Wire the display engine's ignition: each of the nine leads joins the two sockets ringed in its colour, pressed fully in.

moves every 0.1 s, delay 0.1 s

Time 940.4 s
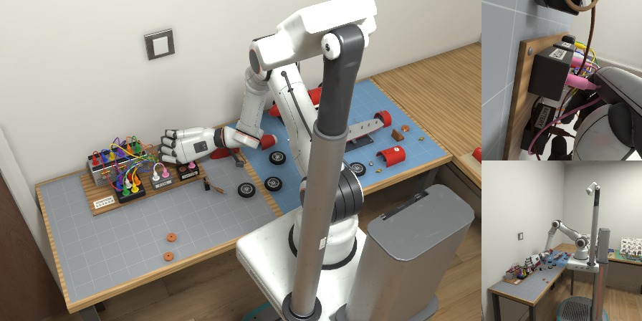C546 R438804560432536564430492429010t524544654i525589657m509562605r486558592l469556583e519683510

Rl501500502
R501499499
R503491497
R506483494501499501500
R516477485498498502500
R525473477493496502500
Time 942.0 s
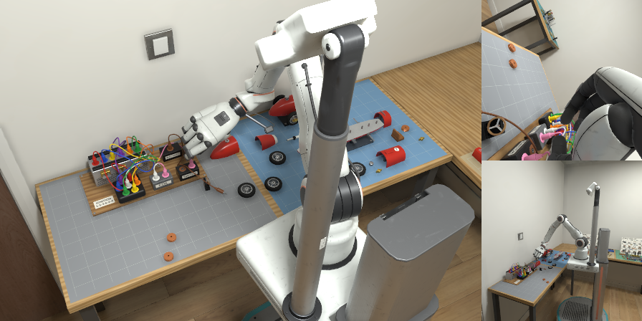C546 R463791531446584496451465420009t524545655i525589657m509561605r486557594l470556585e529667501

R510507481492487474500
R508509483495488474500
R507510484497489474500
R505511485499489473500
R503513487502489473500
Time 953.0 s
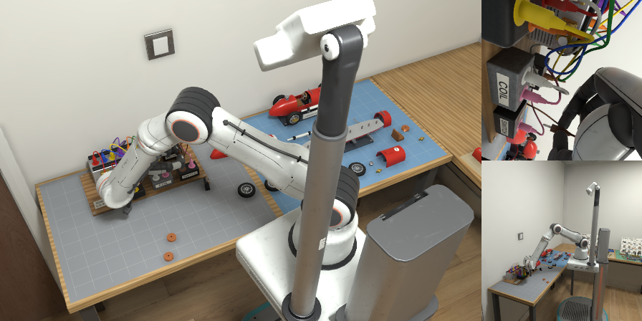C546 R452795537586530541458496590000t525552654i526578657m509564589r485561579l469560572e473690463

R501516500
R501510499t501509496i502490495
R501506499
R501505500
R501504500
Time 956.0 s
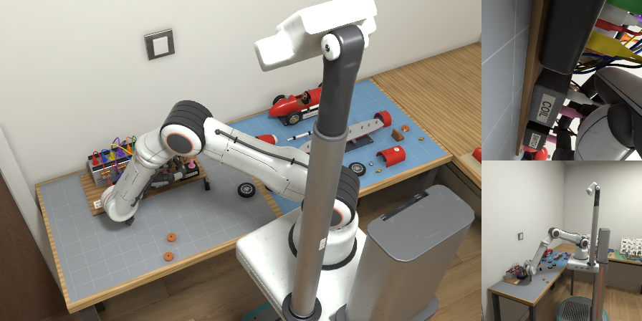C546 R452804537585531543457490590000t519554654i526578656m509564589r486561580l468559572e470698463

R504513497500500500500
R504510498
R504508498t507524487i505475484r500500499l501501500
hold
hold
hold
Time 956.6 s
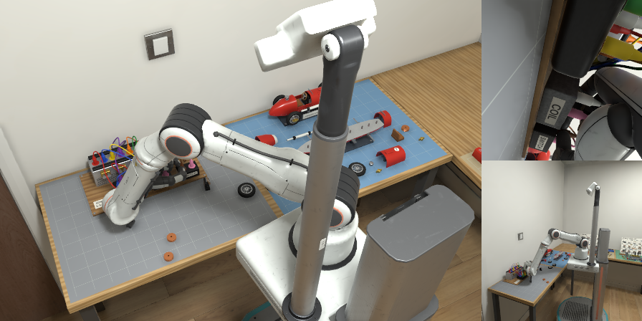C546 R452806537584531544457490590000t520554654i526579657m509564589r486561579l469560572e469699463

R502503499i505475484
R501500500t506516491i503482489m500499504r500499502l501499502
R501499500t505502498i501498496m500499508r500499506l502497508
Rt503492500i498509499m500499514r500497512l501498508
Rt502490500i497511499m500500514r500498507l501498509
R501499500t501489502i497511501m500500511l500499506
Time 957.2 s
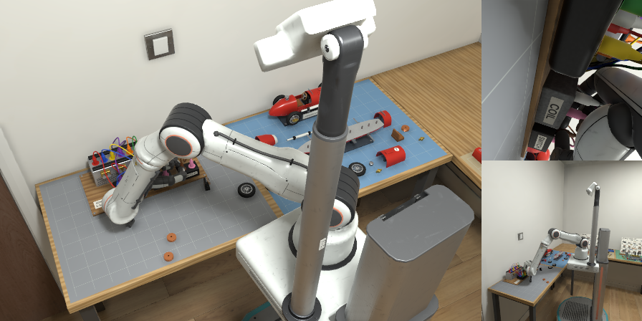C546 R452806537584531544457490590003t523549654i526585656m509562602r486558590l470557581e469699463

Rt502492501i498507500m499501507r500500503l500498504
Rt502495501m499500503l500499502
Rm500500499r500500503
Ri499500500m500499497r500499502
Rt502500500i499499500
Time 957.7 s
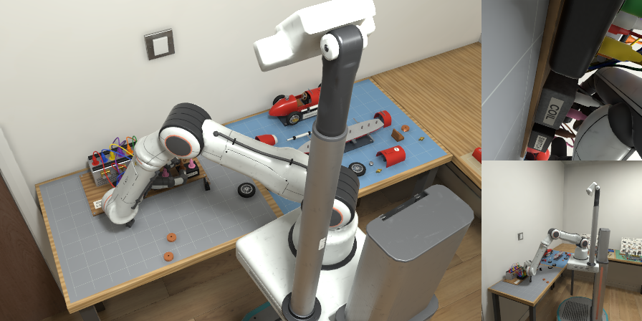C546 R452806537585531543457491590014t524542655i524592656m509562608r486558593l469555585e469699463

hold
Rt502501500i500498500
Rt502502501i500497500
hold
R501499500t502498501i500503500
R500493499t501490502i499509500
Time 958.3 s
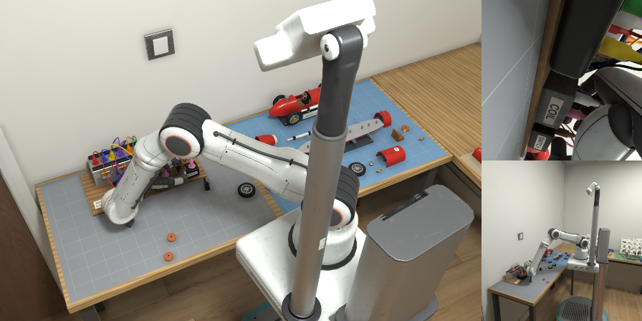C546 R452806537585531543457491590011t524543655i525590657m509561605r486557594l469555585e469699463

R498485498t500483504i498514504
R487478492t495483513i497516515
R475475485t497487518i498510518
R476468479t498495514
R487461477t500498507i500503505
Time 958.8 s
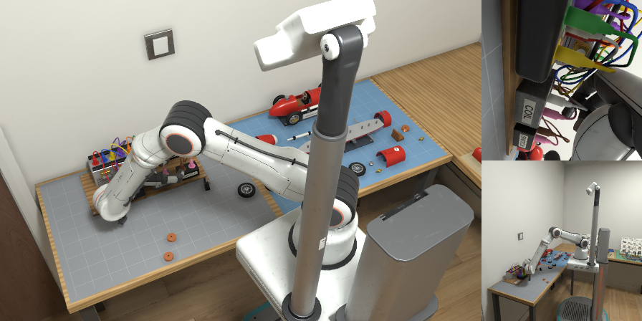C546 R444796532585531544457491590042t522522672i521609673m509561606r486557594l469555585e470693458

R502463473
R512470467t500498501
R518477463t500501499
R521479462t500499500
R521482465
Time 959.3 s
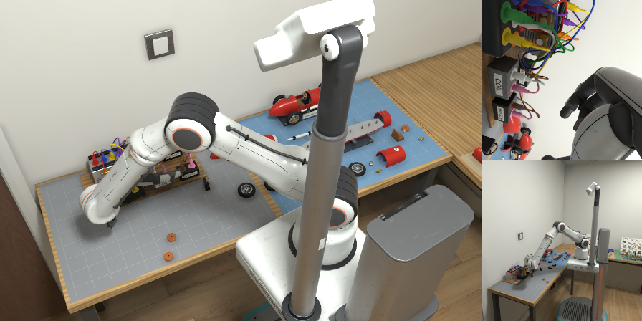C546 R448780515584532544456490589044t522521675i521612676m509561606r486557594l469555585e477677447

R518486472
R511492484
hold
hold
hold
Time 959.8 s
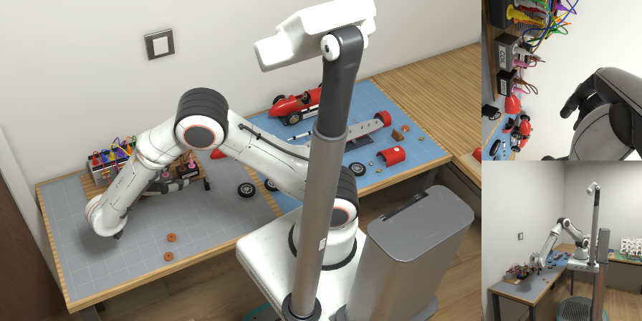C546 R453775505584531544457490590045t522520676i521612676m509561606r486557594l469555585e480673443

hold
hold
hold
hold
hold
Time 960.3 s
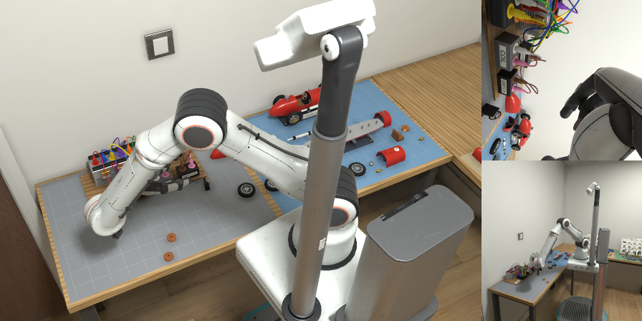C546 R453775505585531543457491590045t522520676i521612676m509561606r486557594l469555585e480673444

hold
hold
hold
hold
hold
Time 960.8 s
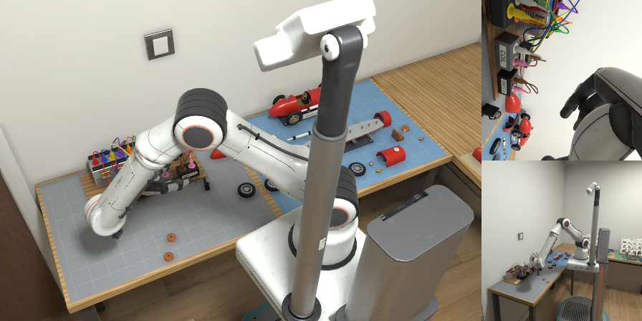C546 R453775505585531543457491590045t522520676i521612676m509561606r486557594l469555585e480673444

done
